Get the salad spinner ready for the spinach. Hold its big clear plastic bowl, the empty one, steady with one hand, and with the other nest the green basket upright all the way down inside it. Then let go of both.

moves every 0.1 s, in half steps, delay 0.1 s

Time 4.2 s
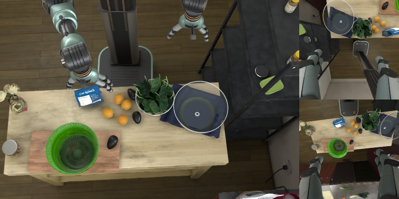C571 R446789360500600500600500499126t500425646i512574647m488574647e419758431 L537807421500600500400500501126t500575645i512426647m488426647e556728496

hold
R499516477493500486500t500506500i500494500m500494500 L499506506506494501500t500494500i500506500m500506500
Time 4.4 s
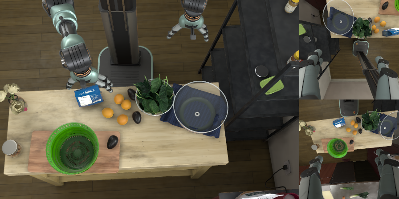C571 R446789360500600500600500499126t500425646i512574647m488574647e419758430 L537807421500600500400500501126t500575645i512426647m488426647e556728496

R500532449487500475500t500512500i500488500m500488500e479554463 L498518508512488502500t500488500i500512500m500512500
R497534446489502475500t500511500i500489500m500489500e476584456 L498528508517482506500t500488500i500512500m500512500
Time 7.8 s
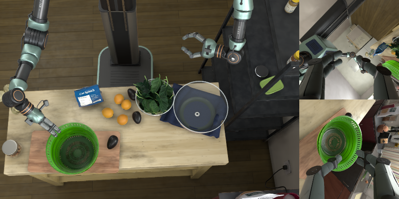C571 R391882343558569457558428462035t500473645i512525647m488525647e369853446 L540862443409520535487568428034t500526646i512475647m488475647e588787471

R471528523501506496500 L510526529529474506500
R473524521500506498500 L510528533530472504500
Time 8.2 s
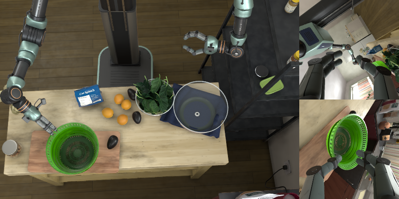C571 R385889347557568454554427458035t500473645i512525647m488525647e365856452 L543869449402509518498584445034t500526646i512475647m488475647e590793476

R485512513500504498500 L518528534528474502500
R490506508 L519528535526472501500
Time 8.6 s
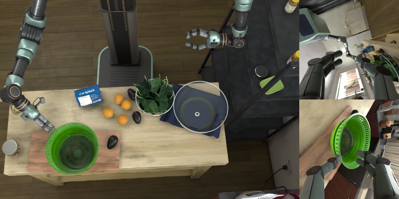C571 R382891349556568453552427456035t500473645i512525647m488525647e363857455 L547875455400506499506593463034t500526646i512475647m488475647e591799485

L544538505519466496500e492556590
L553540480518466491500
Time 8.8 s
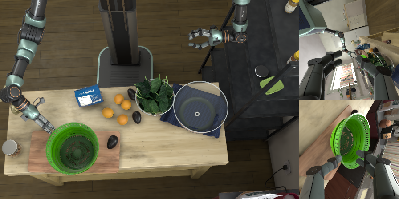C571 R383891349556568453552427457035t500473645i512525647m488525647e363857455 L551879456401507488510595471034t500526646i512475647m488475647e592805497

L561542453517468489500
L565536432519468488500
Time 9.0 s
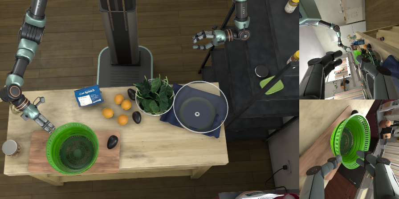C571 R383891349556568453552427457035t500473645i512525647m488525647e363857455 L557883453403511477516596479034t500526646i512475647m488475647e590810504

L565532423519468488500
L567524422521468488500
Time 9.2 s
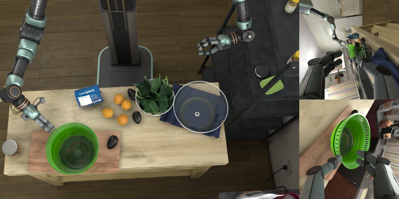C571 R383891349556568453552427457035t500473645i512525647m488525647e363857455 L562887447406515470521597485034t500526646i512475647m488475647e588817508

L565520419520468490500
L562514419522468492500
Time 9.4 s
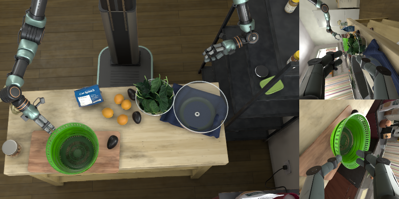C571 R383891349556568453552427457035t500473645i512525647m488525647e363857455 L571890436412524459527596498034t500526646i512475647m488475647e587822508

L556512417522468492500
L549508418520470492500
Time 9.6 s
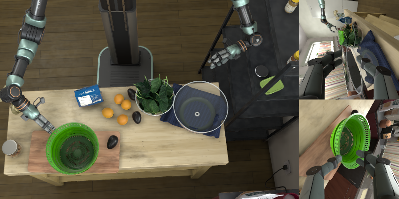C571 R383891349556568453552427457035t500473645i512525647m488525647e363857455 L578892428418529451529595508034t500526646i512475647m488475647e586826506

L540506424518474491500
L530502435514478491500
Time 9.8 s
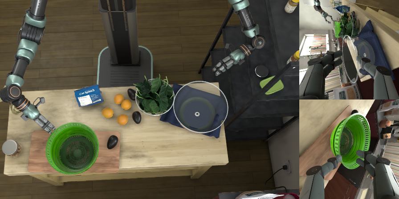C571 R383891349556568453552427457035t500473645i512525647m488525647e363857455 L582893421422534447530594516034t500526646i512475647m488475647e585829502

L520500443512482492500
L514498454510488492500
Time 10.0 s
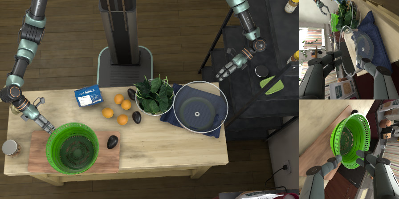C571 R383891349556568453552427456035t500473645i512525647m488525647e363857455 L586894413428539443531592524034t500526646i512475647m488475647e584830500

L509498465506490493500
L504498480
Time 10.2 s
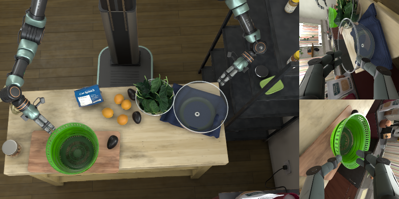C571 R383891349556568453552427457035t500473645i512525647m488525647e363857455 L588894408432543441532590529034t500526646i512475647m488475647e584831498

L499498494500498498500
hold
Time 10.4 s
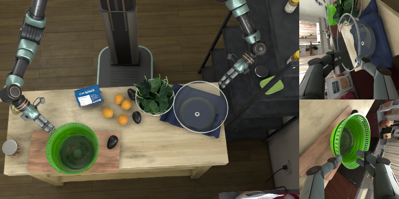C571 R383891349556568453552427457035t500473645i512525647m488525647e363857455 L588894405434545440533589530034t500526646i512475647m488475647e584832497

hold
hold
hold
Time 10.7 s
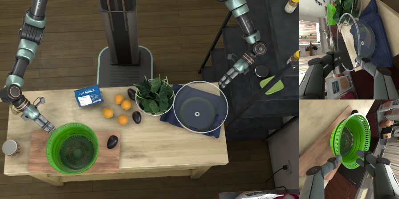C571 R383891349556568453552427457035t500473645i512525647m488525647e363857455 L588894405434545440533589530034t500526646i512475647m488475647e583832497

R497498504 L497496504
L495494505
hold
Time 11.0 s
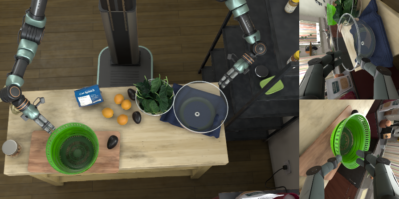C571 R383891349556568453552427457035t500473645i512525647m488525647e363857455 L588894405434545440533589530034t500526646i512475647m488475647e584832497

R497498504
hold
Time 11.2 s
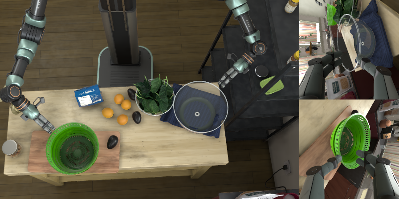C571 R382891349556568453552427457035t500473645i512525647m488525647e363857455 L588894405434545440533589530034t500526646i512475647m488475647e584831497

hold
R500506500t500505500i500495500m500495500 L498506500t500499500
R502518498 L498516498t500492498i500505499m500505499
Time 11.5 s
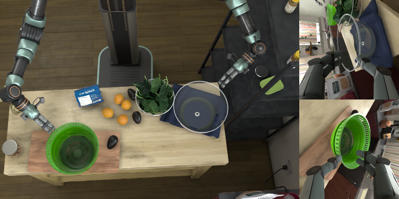C571 R382891349556568453552427457035t500473645i512525647m488525647e363857455 L588894405434545440533589530034t500526646i512475647m488475647e584831497

R507530497500498500500i500495500m500495500 L497526493500502500500t500496500i500503500m500503500
R509536498t500501500i500499500m500499500 L493530493t500492498i500506499m500506499
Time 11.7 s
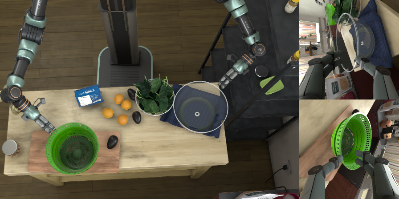C571 R383894349556568453552427457027t500478645i512521647m488521647e363857455 L588896405434545440533589530028t500522645i512477646m488477646e583833496

R507538497t500507498i500494498m500494498 L489532492t500484494i500513496m500513496
R504536499t500503500i500498500m500498500 L489530494t500502500i500500501m500500501
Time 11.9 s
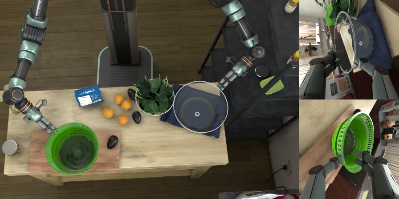C571 R384898348557568454553427457025t500478645i512520647m488520647e365857454 L588900404433545441533589530022t500519644i512480646m488480646e580837493

R502532500t500506498i500494498m500494498 L491526496
R502526500t500499501i500500501m500500501 L493520496i500494502m500494502
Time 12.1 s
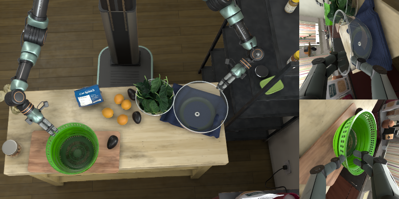C571 R385902348557568454553427457019t500482645i512518646m488518646e366858454 L587903403433545441533589530015t500515643i512484645m488484645e578840491

R500518500i500501501m500501501 L494514499
R500512500i500502501m500502501 L494510499t500501501
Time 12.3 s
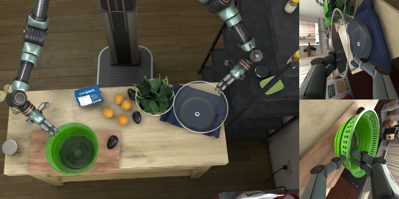C571 R385904348557568454553427457016t500483644i512516646m488516646e367858453 L586905402433545441533589530024t500521645i512480647m488480647e577842489

R500504502
L498498502
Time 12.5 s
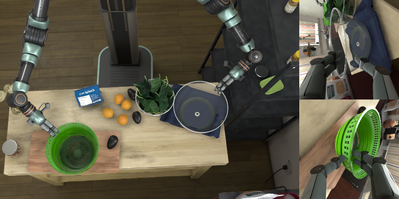C571 R385906347557568454553427457019t500481645i512518647m488518647e367857453 L586907402433545441533589530026t500522645i512479647m488479647e576843488

hold
hold
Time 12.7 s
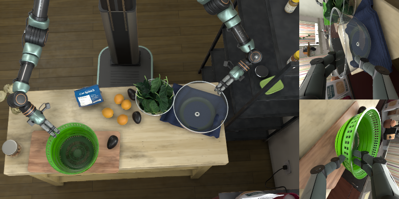C571 R385906347557568454553427457020t500481645i512518647m488518647e367858453 L586907402433545441534589530026t500522646i512479647m488479647e576843488

Rt500505500i500495500m500495500 Lt500495500i500505500m500505500
hold
Ri500495500m500495500 Lt500495500i500505500m500505500
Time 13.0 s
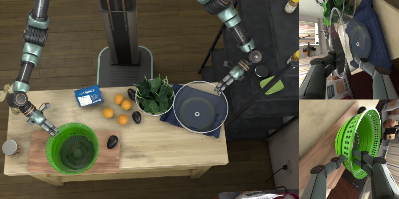C571 R385906348557568454553427457018t500482645i512517647m488517647e367858453 L586907402433545441534589530024t500521646i512480647m488480647e576843488

Rt500505500i500495500m500495500 Li500505500m500505500
Ri500495500m500495500 Lt500500499i500505500m500505500
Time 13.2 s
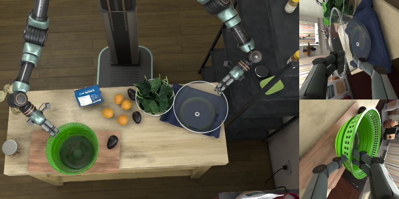C571 R385906348557568454553427457011t500486645i512513647m488513647e367858453 L586907402433545441534589530017t500518646i512484647m488484647e576843488

Rt500504500i500495500m500495500 Lt500501500i500505500m500505500
Rt500499500i500495500m500494500 Li500505500m500506500
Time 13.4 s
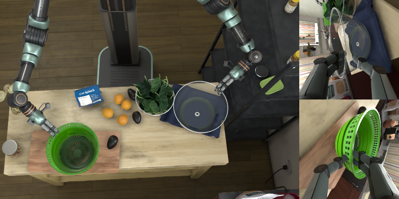C571 R385906348557568454553427457006t500488645i512511647m488511647e367858453 L586907402433545441534589530015t500518646i512486647m488486647e576843488

Rt500502499i500498499m500498499 Li500505500m500500499
Rt500506498i500497498m500497498 Lt500498499i500501499m500501499
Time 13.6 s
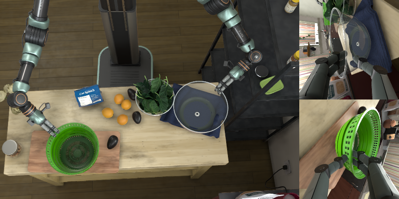C571 R385906348557568454553427457005t500488646i512509647m488509647e367858453 L586907402433545441534589530014t500519646i512488647m488488647e576843488

Rm500499498 Lt500494498i500502498m500503498
Rm500497499 Lm500504499
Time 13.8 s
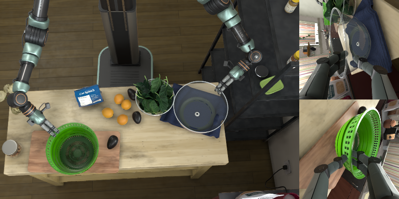C571 R385906348557568454553427457004t500488646i512509647m488509647e367858453 L586907402433545441534589530013t500519646i512489647m488488647e576843488

Li500503499
Ri500496499 Lt500497499m500504499
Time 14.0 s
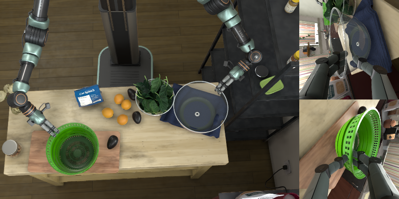C571 R385906348556568454553427457004t500489645i512509647m488510647e367858453 L586907402433545441534589530012t500517645i512489646m488488646e576843488

Rm500496498
hold
Rt500511495i500491496m500491496 Lt500490497i500508497m500509497
R498496502t500520490i500484493m500484493 Lt500481491i500515493m500516493
R500492500498500498500t500527484i500479489m500478489 L498494502t500473486i500521489m500521489
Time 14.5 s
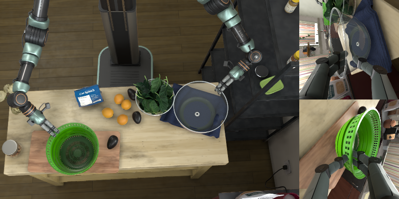C571 R385906348556568454553427457003t500489646i512509647m488509647e367858453 L586907402434545441534589530011t500517645i512489647m488489647e576843488

R502488498i500479489 L498486502500496500500
R507478497498498498500i500478489 L498476502500492502500t500477488i500521489m500520489
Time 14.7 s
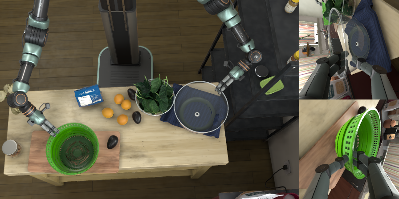C571 R385906347557568454553427457000t500491645i512508646m488508646e367857452 L586907402434546441534589531006t500514644i512491646m488491646e576843488

R511464496498496498500m500478489 L497468504497488504500t500479489m500521489
R516452493497494495500t500524486 L491464502497484504500t500480490
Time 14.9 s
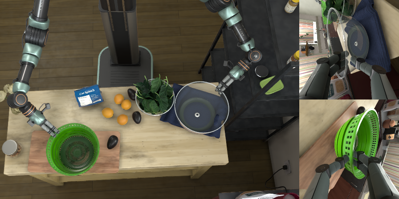C571 R386904347557568454553427457000t500492644i512508647m488508646e368857452 L586905401436547440534588533004t500512642i512491646m488491646e578841491

R520442492497492495500 L486462499499482504500
R525428489495490493500 L479466494499478506500
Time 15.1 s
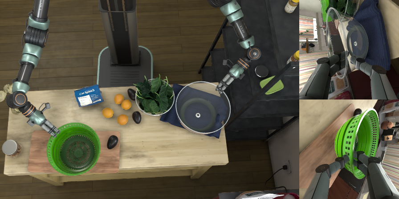C571 R388900346559567455553426459000t500492644i512508647m488508647e368856451 L586902401439547436532588534003t500511642i512492646m488492646e580838496

R529418486495490493500 L469474490497472505500
R536410485496488491500 L458482485497468505500
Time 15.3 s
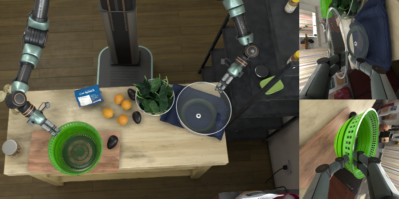C571 R390895345560566456553425460000t500492644i512508647m488508647e368855449 L585900401442547434530588537003t500511642i512492646m488492646e583832500

R540404486496488491500 L450490484497468505500
R543402488496488491500 L444494483497466505500
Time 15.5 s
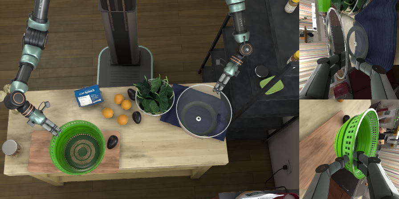C571 R395884342565564458553423464000t500492644i512508647m488508647e369853446 L580898398451547426523588541003t500511642i512492646m488492646e586826504

R545400491495486493500 L438496481499466506500
R546402493495486493500 L437494481499466504500
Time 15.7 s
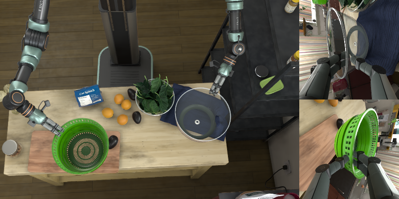C571 R399874341568562460552421467000t500492644i512508647m488508647e371850443 L575898396459546421517589543003t500511642i512492646m488492646e587823505

R548402495495486493500 L435490481497466504500t500481491i500521488
R552404496495486493500 L430484482498466502500
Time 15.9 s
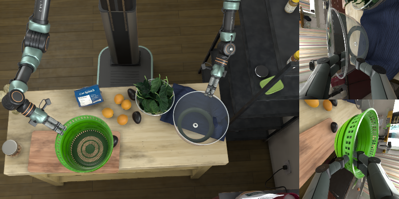C571 R404864340571560463553420471000t500492644i512508647m488508647e373847439 L569898393469547417511588546003t500511642i512492646m488492646e586824507

R554406497497484493500 L426474481498466502500
R560410498497482493500 L427462479496468501500
